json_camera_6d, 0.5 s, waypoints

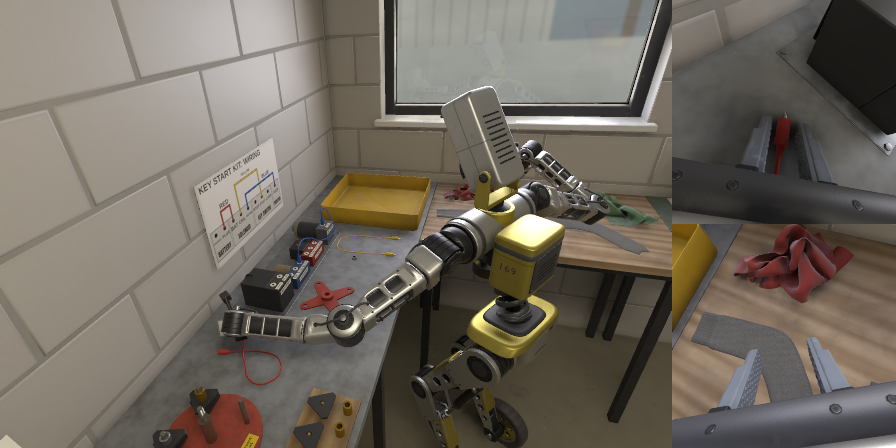R 688 -177 1563, -9 43 90, 96 -19 19, 50. L -289 311 1164, -15 28 95, 96 -20 21, 27. Base. Camera 839, -8 -87 -49
{"right": {"position": [0.688, -0.177, 1.563], "rotation": [-0.247, -0.885, 0.394, 0.965, -0.187, 0.185], "gripper": 0.050}, "left": {"position": [-0.289, 0.311, 1.164], "rotation": [-0.248, -0.940, 0.235, 0.957, -0.202, 0.206], "gripper": 0.027}, "base": [0.000, 0.000, 0.000]}

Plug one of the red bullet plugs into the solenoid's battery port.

{"right": {"position": [0.688, -0.177, 1.563], "rotation": [-0.247, -0.885, 0.394, 0.965, -0.187, 0.185], "gripper": 0.050}, "left": {"position": [-0.289, 0.314, 1.164], "rotation": [-0.254, -0.938, 0.234, 0.955, -0.205, 0.214], "gripper": 0.006}, "base": [0.000, 0.000, 0.000]}
